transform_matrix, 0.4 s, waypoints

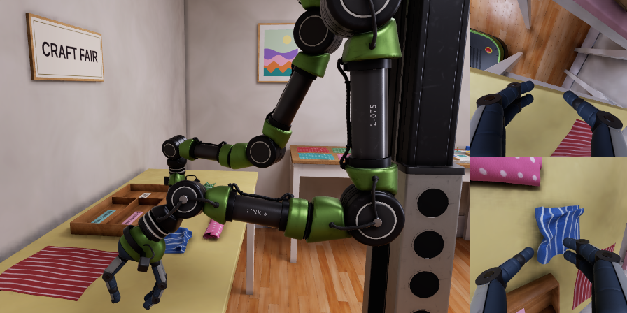R 540 -367 880, 0 49 -87, 0 87 49, 45, tips 0 -32 146, 12 30 147, -12 31 147. L 496 219 903, 21 0 -98, 95 24 20, 46, tips 0 32 145, 12 -31 147, -12 -31 147. Base. Camera 247 924 1326, 6 -98 -18, -100 -6 1
right matrix: -1.000 -0.001 0.000 0.540 -0.001 0.873 0.488 -0.367 -0.001 0.488 -0.873 0.880; gripper: 0.045; thumb: 0.000 -0.032 0.146; index: 0.012 0.030 0.147; middle: -0.012 0.031 0.147
left matrix: -0.232 0.950 0.210 0.496 0.971 0.238 -0.002 0.219 -0.052 0.203 -0.978 0.903; gripper: 0.046; thumb: 0.000 0.032 0.145; index: 0.012 -0.031 0.147; middle: -0.012 -0.031 0.147
base: 0.000 0.000 0.000

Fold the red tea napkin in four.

right matrix: -0.896 -0.442 -0.027 0.555 -0.427 0.844 0.324 -0.296 -0.120 0.302 -0.946 0.889; gripper: 0.047; thumb: 0.000 -0.033 0.146; index: 0.012 0.031 0.146; middle: -0.012 0.032 0.146
left matrix: -0.135 0.981 0.139 0.534 0.990 0.138 -0.010 0.169 -0.029 0.136 -0.990 0.898; middle: -0.012 -0.031 0.146
